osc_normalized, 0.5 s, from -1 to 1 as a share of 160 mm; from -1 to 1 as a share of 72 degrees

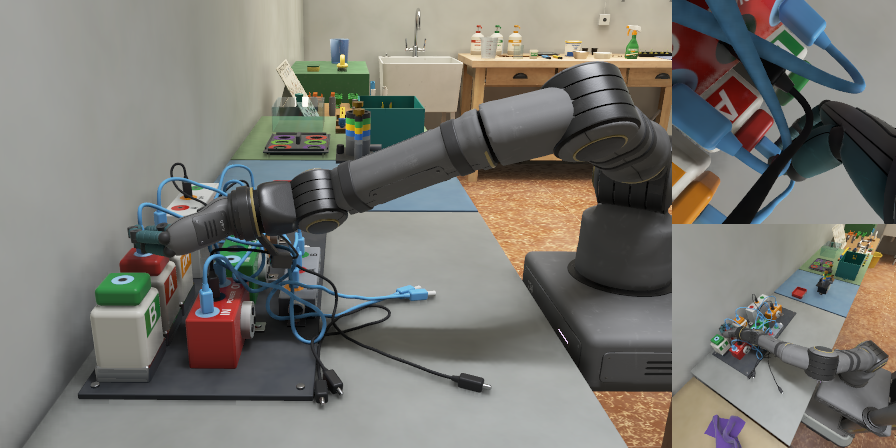R 712 137 145, 85 -51 -15, 51 86 -3, 6, tips 11 29 104, 14 50 105, 3 46 104. Base. Camera 476 863 415, 0 -94 -33, -100 0 0

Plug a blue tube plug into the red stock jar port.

[0.003, 0.000, -0.003, 0.000, 0.000, 0.000, 0.39, -0.015, -0.221, 0.076, 0.011, 0.169, 0.045, -0.006, 0.119, 0.021, 0.000, 0.000, 0.000]
